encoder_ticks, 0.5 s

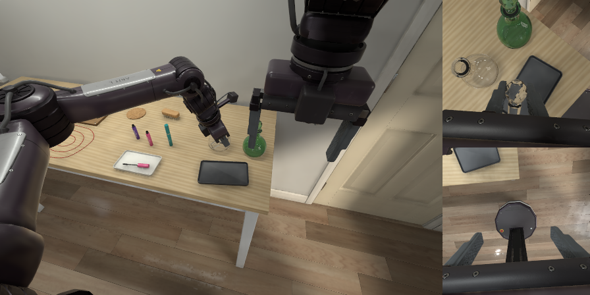R joints 150 17 -105 102 -84 56 170, 374 -34 398, 0 0 -100, 0 -100 0, 110. L joints 94 38 -94 84 -65 0 83, 626 131 149, 32 -25 -91, -79 -61 -11, 31. Torso joints 751. Camera 135 20 615, 68 17 -71, 24 -97 0
3750,2247,853,3212,1094,2683,3982,110,3112,2480,983,3004,1310,2042,2989,31,751

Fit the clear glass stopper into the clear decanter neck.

3749,2246,852,3211,1094,2683,3981,110,3000,2657,1046,3104,1673,1991,2956,0,751
